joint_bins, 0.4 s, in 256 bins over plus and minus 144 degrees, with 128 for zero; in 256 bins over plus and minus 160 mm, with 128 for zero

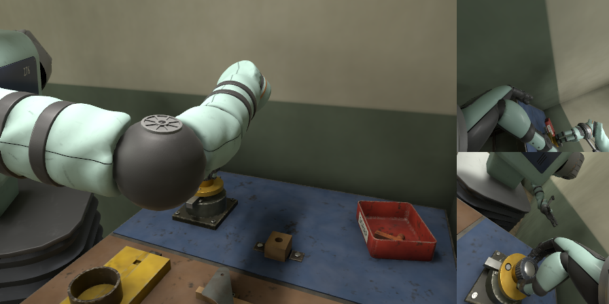R joints 77 42 -62 95 140 -92 -37, 421 -29 97, 0 0 -100, -61 79 0, 38, tips 12 13 104, 20 63 105, 5 64 105. L joints -58 8 -1 141 -54 39 158, 221 211 104, 55 -78 31, -83 -49 25, 81, tips 13 10 103, 18 -89 104, 3 -90 105. Torso joints 234. Camera 362 -676 394, 16 92 -37, 98 -18 -3

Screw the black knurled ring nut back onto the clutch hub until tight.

128 137 124 146 94 151 175 62 130 141 125 127 121 127 128 121 126 128 128 128 128 128 128 128 255 128 128 128 128 128 128 128 128 128 128
